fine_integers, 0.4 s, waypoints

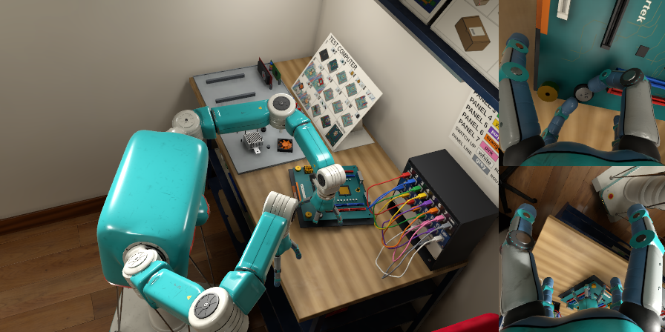R 367 -177 242, 0 -1 -100, -24 97 -1, 126, tips 0 -73 123, 72 0 123, 0 72 123, -72 0 123. L 525 143 35, -2 6 -100, 31 95 5, 22, tips 0 19 111, 79 0 120, 0 -17 109, -80 0 120. Base. Camera 312 -854 1326, -2 68 -73, 99 9 5
36718,-17668,24175,3753,-31190,82,12610,0,-7257,12321,7239,0,12327,0,7238,12328,-7240,0,12327,52523,14324,3512,-4917,-30721,-821,2216,0,1899,11076,7883,0,11999,0,-1656,10925,-7956,0,11965,0,0,0

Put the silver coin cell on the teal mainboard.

36712,-17653,24156,3754,-31194,87,12610,0,-7253,12323,7235,0,12329,0,7235,12329,-7235,0,12329,52839,14309,4244,-4038,-31129,-134,1341,0,1297,11086,9583,0,10799,0,-1308,11100,-9656,0,10865,-19,1,1
